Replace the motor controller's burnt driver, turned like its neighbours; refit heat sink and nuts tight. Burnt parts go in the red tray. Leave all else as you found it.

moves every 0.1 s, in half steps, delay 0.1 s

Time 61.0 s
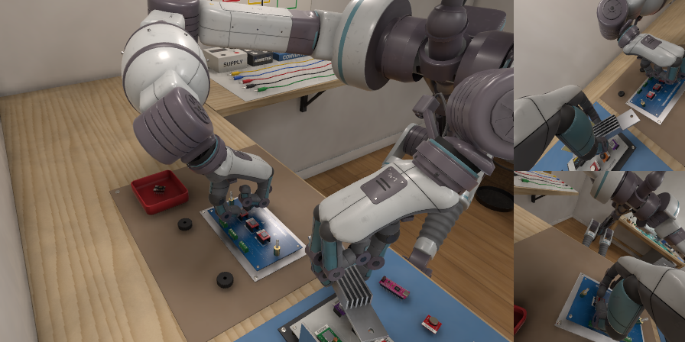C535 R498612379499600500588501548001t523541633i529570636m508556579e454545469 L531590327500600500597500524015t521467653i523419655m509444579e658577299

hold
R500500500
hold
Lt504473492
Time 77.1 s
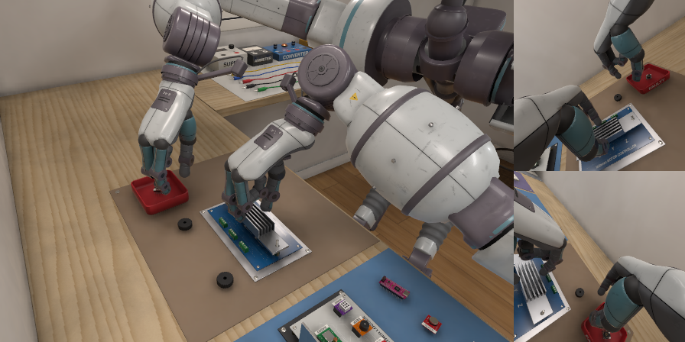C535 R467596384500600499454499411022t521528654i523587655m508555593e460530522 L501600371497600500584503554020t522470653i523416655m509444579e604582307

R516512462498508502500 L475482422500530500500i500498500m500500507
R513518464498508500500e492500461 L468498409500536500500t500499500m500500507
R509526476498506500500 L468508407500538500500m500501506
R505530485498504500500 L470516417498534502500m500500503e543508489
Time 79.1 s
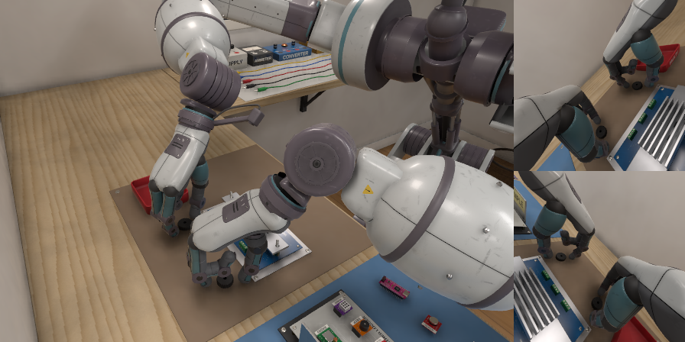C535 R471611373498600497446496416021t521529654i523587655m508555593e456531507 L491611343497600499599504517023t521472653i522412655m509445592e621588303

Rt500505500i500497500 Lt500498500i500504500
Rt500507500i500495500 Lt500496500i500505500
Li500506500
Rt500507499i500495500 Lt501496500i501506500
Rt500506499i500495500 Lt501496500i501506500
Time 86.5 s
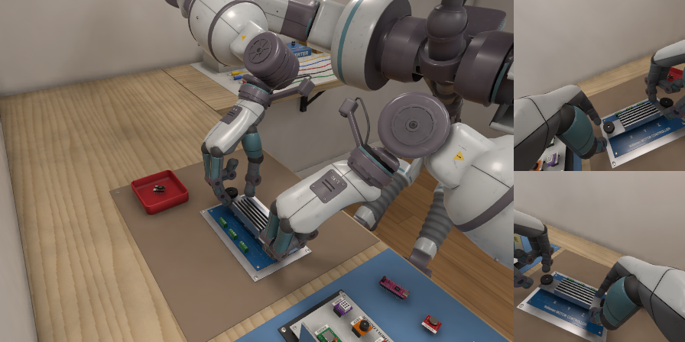C535 R496603386511597478416497445014t525535653i523584655m509554592e457531512 L517603353484597519583503555013t519464652i522415655m508446593e642590301

R482502522t496497500 L479500525
R477506527 L476504530
R488506537t499499500 L485504536i501505499
R494504536i499494499 L490502531i501507499
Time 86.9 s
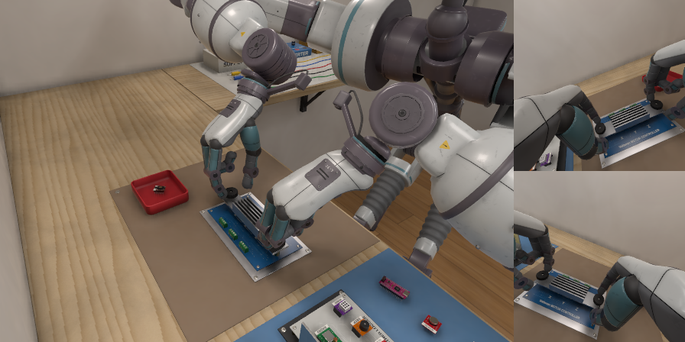C535 R493602390510597478416496445019t522532653i523589655m509555592e459533519 L514602358483597518583503556019t521468653i522411656m508446593e636591302

R470500502i500492499 L469502500i501508499
R444500467i500493499 L446502469i501507499e470494502
R459504460i500499500 L463504463i500501500
R496504470i500502500 L496502474i499498500
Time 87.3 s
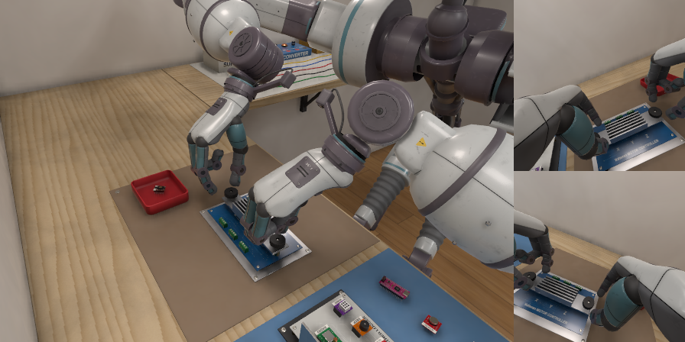C535 R486602390510597478416497445016t522532653i523582654m509555592e459534524 L507602358484597519583503555016t521469654i523418655m508446593e630591303

R521498475e492494461 L519498475
R524498470 L521498467t496496499i500498500
R515502464t508504500 L511502459t494495498i500499500
R509502467t509507500 L508504461t494492498
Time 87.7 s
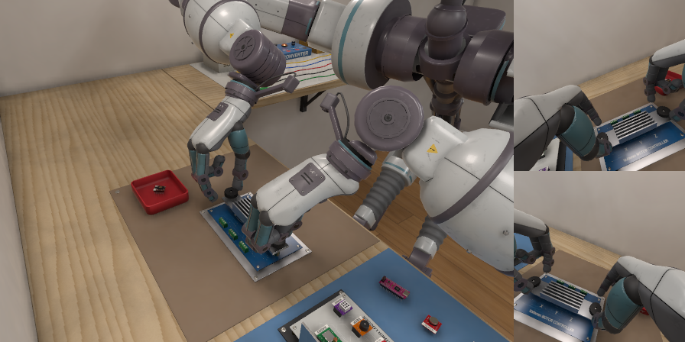C535 R489602385511597478417497445024t516525653i523584655m509555592e458533517 L510602353484597519583503555024t525475655i523416655m508446593e634591302

R530502496t508512499 L532506495t495488498
R551502528t504511499 L556504531t498490498
R539498537t500503499 L539498541t501499500
R504496528t497498500 L502494530t502503501e485496499
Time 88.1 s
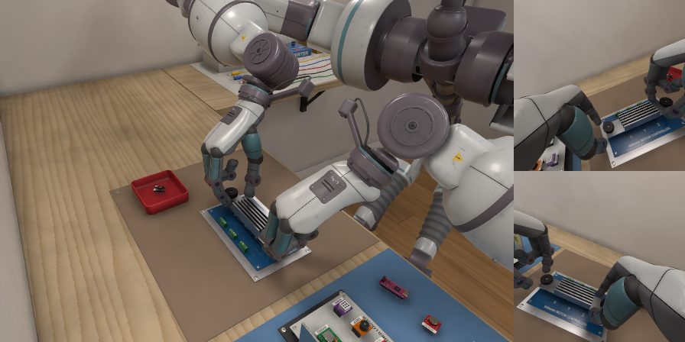C535 R496603386510597478416497445014t525535653i523584655m509555592e457531512 L517603353484597519583503555013t519465652i523416655m508446593e641591301

R482502522 L479500525e466496501
R478506529 L476504530e464500502
R488504537i499496499 L485504536i501505499
R494500536t499499500i499493499 L491502533
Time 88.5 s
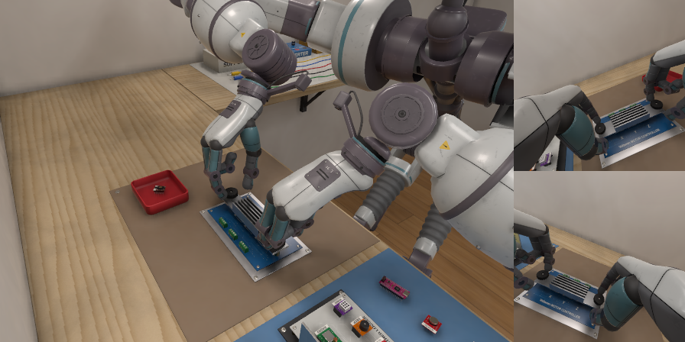C535 R493603390510597478417496445019t522533653i523590655m509555592e459533519 L514603358484597518583503556019t521468653i522411655m508446593e637591301

R470500502i500491499 L470500502i501508499
R444500467e497506495 L446500469i500507500
R459504460i500499500 L463504461i500501500
R496504470i500502500 L496504472i499498500
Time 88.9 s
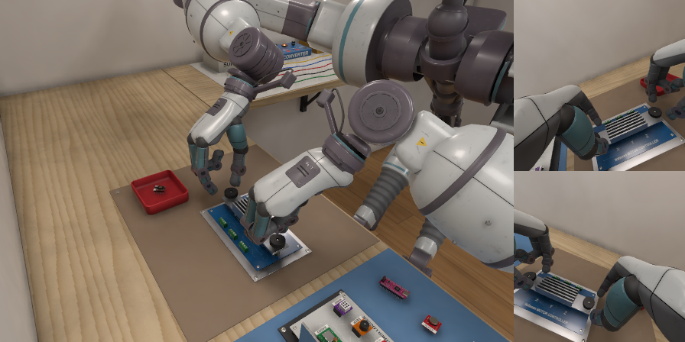C535 R486602390510597478416497445016t521532653i523582654m509555592e459535524 L507602358484597519583503555016t521469653i523418655m508446593e630591303

R520498477 L519498475
R522498471t505503500 L522498469t495496499
R515502464t508504500 L512502461t494494498i500499500
R509504467t509508500 L508506461t493492498
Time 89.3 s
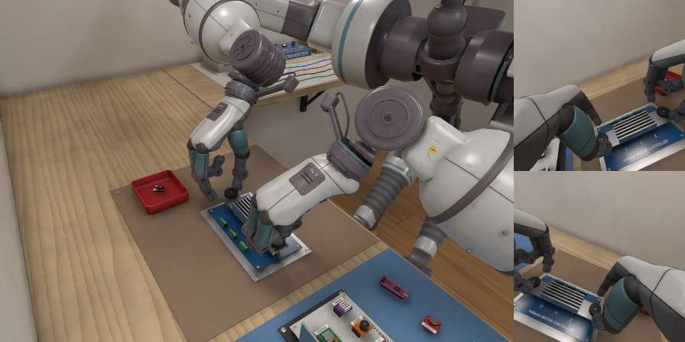C535 R489602385511597478417497445024t516524653i523584654m509555592e458532517 L510602353484597518583503555023t525475654i523416655m508446593e634591302

R530502496t508512499 L531506493t494489498e538494496
R551500530t504511499 L556504531t498491499e544496497
R539496537t500503500 L539498541t501499500e518498498
R504498528t497498500 L504498530t503503501
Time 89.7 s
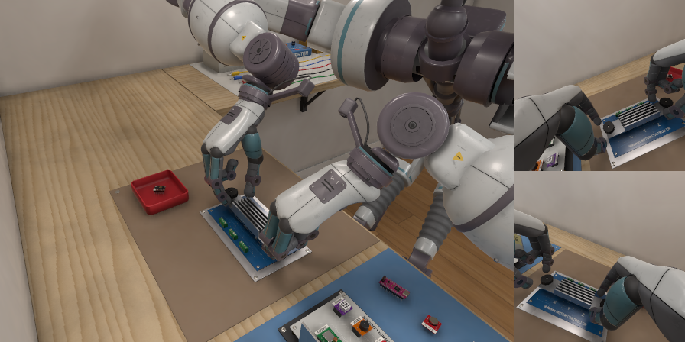C535 R496603386510597478416497445014t525535653i523584654m509555592e458530512 L517603353484597519583503555014t519465652i523416655m508446593e641590301

R482504522 L479500525
R477506527i499498500 L476504530i500503500
R488504537t499499500 L485504536
R492502537i499494499 L491502533i501507500
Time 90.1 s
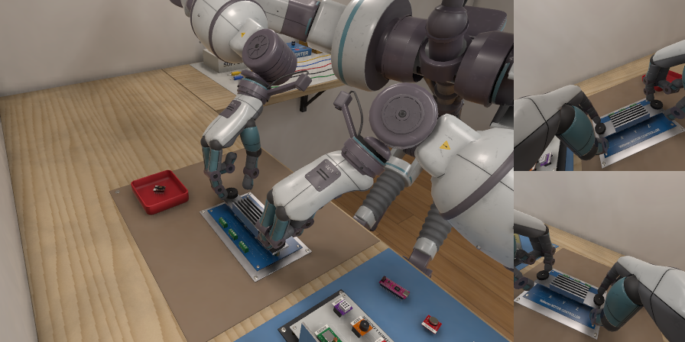C535 R493602390510597478417496445019t522532653i523589655m509555592e459532519 L514603358484597518583504556019t521468653i522410655m508446593e637591301

R468502505i500492499e502518520 L468502503i501509499
R444502469i500493499 L446502469i501508499
R459504460i500499500 L463504461i500501500
R498502470i500502500 L496502474i500498500
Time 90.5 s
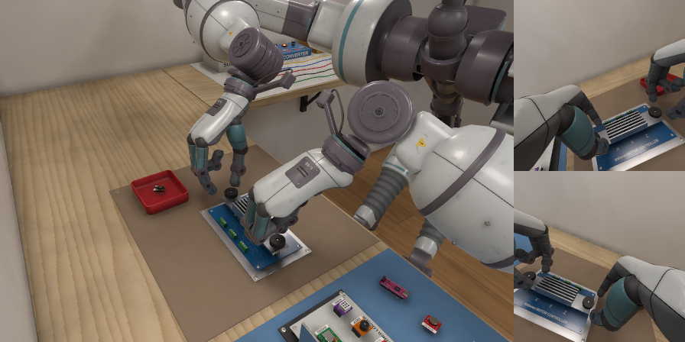C535 R486603390510597478416497445016t522532653i523582654m509555592e459535524 L507603358484597519583503555016t522469653i523419655m508446593e630591303

R521498475 L519498475
R522498471 L522498469t495496499i500498500
R515502464t508504500 L511502459t493495499
R509504467t510508500 L508506461t493492498e528494496
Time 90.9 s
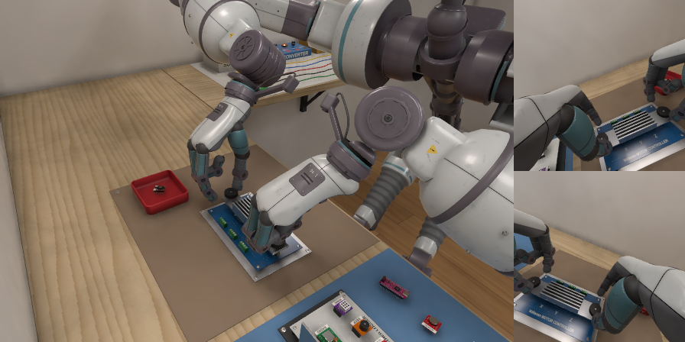C535 R489602385511597478417497445025t515524653i523584654m509555592e458532517 L510602354484597518583503555023t526475654i523416655m508446593e634591302

R530504496t508512499 L531506493t494489498e541494493
R551502530t504511499 L556504531t498490498e542500497
R539496537t500503499 L539498541t501499500e518500498
R504496528t497498500 L505496532t503502501
